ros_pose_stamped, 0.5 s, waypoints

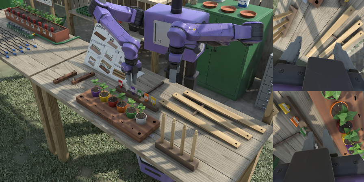R 439 -52 180, 1 0 -100, 88 -48 0, 22. L 460 199 322, 0 0 -100, -97 -26 0, 78. Base. Camera 1463 633 1008, -68 -44 -58, -54 84 -1
right_pose: {position: {x: 0.4389, y: -0.0517, z: 0.1796}, orientation: {x: 0.860, y: 0.510, z: 0.005, w: 0.000}}
right_gripper: {position: 0.0221}
left_pose: {position: {x: 0.4598, y: 0.1990, z: 0.3223}, orientation: {x: -0.794, y: 0.608, z: -0.001, w: 0.001}}
left_gripper: {position: 0.0784}
base: {forward: 0.0000, left: 0.0000, turn_left: 0.000}

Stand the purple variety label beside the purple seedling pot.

right_pose: {position: {x: 0.3537, y: -0.0999, z: 0.1327}, orientation: {x: 0.772, y: 0.635, z: 0.001, w: 0.000}}
left_pose: {position: {x: 0.4603, y: 0.1995, z: 0.3222}, orientation: {x: -0.794, y: 0.608, z: -0.001, w: 0.001}}
base: {forward: 0.0000, left: 0.0000, turn_left: 0.001}
